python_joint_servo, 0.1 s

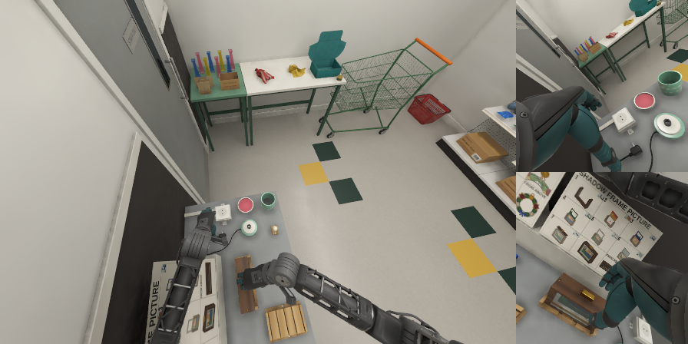R joints -12 26 -47 118 34 -63 -45, 202 7 273, -1 1 -100, -1 100 1, 55, tips 15 12 124, 21 81 125, 4 82 125, -12 82 122. L joints -10 11 -21 113 -9 -65 26, 437 143 302, 0 0 -100, -100 0 0, 96, tips 15 12 123, 21 -106 124, 4 -106 125, -13 -107 122. Torso joints 769. Base. Camera 226 -13 1067, 50 -9 -86, -19 -98 0
right.servo_j([-0.214, 0.456, -0.814, 2.064, 0.591, -1.092, -0.787])
right.gripper.move(0.055)
right.move_thumb(0.015, 0.012, 0.124)
right.move_index(0.021, 0.081, 0.125)
right.move_middle(0.004, 0.082, 0.125)
right.move_ring(-0.012, 0.082, 0.122)
left.servo_j([-0.183, 0.194, -0.373, 1.973, -0.162, -1.142, 0.461])
left.gripper.move(0.096)
left.move_thumb(0.015, 0.012, 0.123)
left.move_index(0.021, -0.106, 0.124)
left.move_middle(0.004, -0.106, 0.125)
left.move_ring(-0.013, -0.107, 0.122)
torso.move(0.769)
base.move(0.000, 0.000, 0.000)

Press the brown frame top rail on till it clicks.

right.servo_j([-0.215, 0.463, -0.811, 2.078, 0.595, -1.102, -0.782])
right.move_thumb(0.016, 0.012, 0.124)
right.move_index(0.021, 0.082, 0.125)
left.servo_j([-0.183, 0.194, -0.373, 1.973, -0.163, -1.142, 0.461])
